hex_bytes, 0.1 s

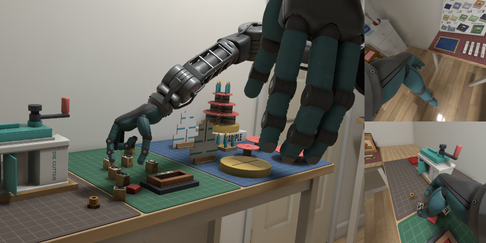R -108 267 936, -3 87 -49, -100 2 9, 32, tips 15 14 125, 15 79 126, 6 43 74, -10 40 66. L 74 52 361, -24 95 21, -2 -22 97, 96, tips 15 12 123, 21 -106 124, 4 -106 125, -13 -107 122. Base. Camera 362, 1 18 98, 100 -7 0

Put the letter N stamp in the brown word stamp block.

7BB81D86681F8197A0A4A800800800800800800800800800800800800800800800800800800000800800800800800800800800800800800800800800800
